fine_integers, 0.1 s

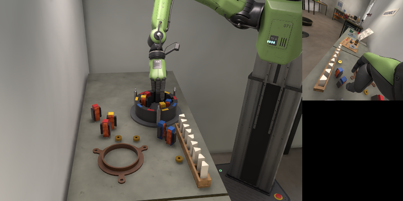R 487 -309 185, -1 12 -99, 86 51 5, 22, tips 15 21 125, 15 73 125, 6 43 74, -10 40 66. Base. Camera 1318 207 725, -71 -49 -50, -57 82 2
48740,-30941,18529,-15213,-26701,-1498,2246,1507,2068,12462,1544,7305,12543,606,4323,7448,-992,4028,6578,0,0,0

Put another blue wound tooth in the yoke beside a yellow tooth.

49700,-30359,19117,-16966,-25174,-1731,2252,1524,2062,12459,1537,7311,12540,568,4338,7394,-995,3983,6614,-21,0,-4
